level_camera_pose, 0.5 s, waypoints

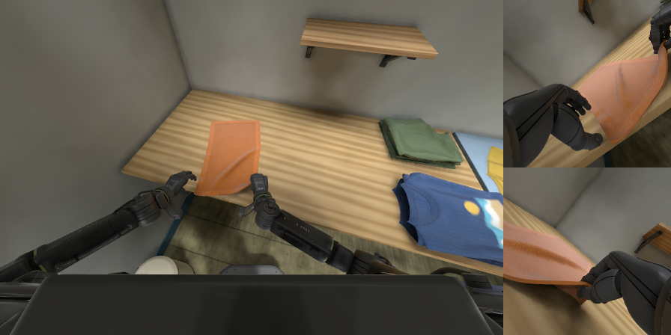R 6 607 352, -13 83 54, -8 -56 83, 0, tips 13 33 105, 18 43 106, 4 40 106, -10 38 103, -23 40 91. L -234 575 313, 15 92 35, -25 38 -89, 42, tips 12 -12 104, 18 -67 105, 3 -67 105, -10 -67 102, -23 -69 92. Base. Head 0 55. Camera 642, 0 82 57, 100 0 0
R502652338487583554492444583000t500500500i500500500m500500500r500500500l500500500 L442644328515592535475538411042t500500500i500500500m500500500r500500500l500500500 B500500500 E500500

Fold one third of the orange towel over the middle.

R501652338t504533483i497480491m500492495 L444646328513593536476538410066t500513500i500487500m500487500r500487500l501491499
